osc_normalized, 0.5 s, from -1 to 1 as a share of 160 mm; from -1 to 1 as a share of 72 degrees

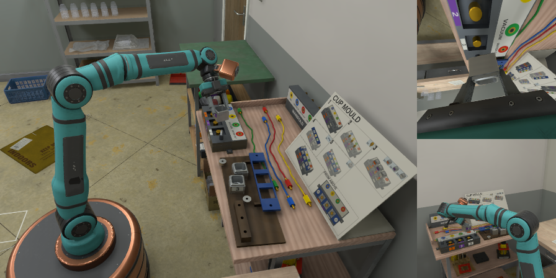R 645 329 1015, 35 -60 -72, 87 50 1, 53. Camera 706 -725 1671, -8 79 -61, 99 10 0

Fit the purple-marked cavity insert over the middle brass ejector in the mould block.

[-0.073, 0.191, -0.284, 0.003, 0.000, -0.122, 0.22]
